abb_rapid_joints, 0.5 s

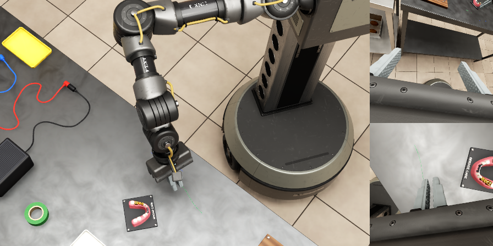R joints 49 96 -56 103 -63 6 -98, 395 -616 62, 32 11 -94, 30 -95 -1, 8. L joints 81 42 -61 120 -61 3 -72, 505 75 216, 19 -76 -62, -90 -39 20, 110. Torso joints 750. Camera 934 -780 1578, -42 14 -90, 27 96 2
T_ROB_R: MoveAbsJ [49.2,96.3,-55.9,102.7,-63.0,6.2,-98.1], vmax, fine, tool0;
T_ROB_R: g_MoveTo 8.0;
T_ROB_L: MoveAbsJ [80.5,41.6,-61.2,119.8,-61.4,3.3,-72.0], vmax, fine, tool0;
T_ROB_L: g_MoveTo 110.0;
Set_torso [749.9];

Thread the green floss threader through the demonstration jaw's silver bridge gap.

T_ROB_R: MoveAbsJ [67.9,83.5,-66.3,97.4,-84.0,-1.6,-92.1], vmax, fine, tool0;
T_ROB_R: g_MoveTo 9.0;
T_ROB_L: MoveAbsJ [80.8,41.7,-61.4,119.6,-61.3,3.6,-72.0], vmax, fine, tool0;
Set_torso [748.5];
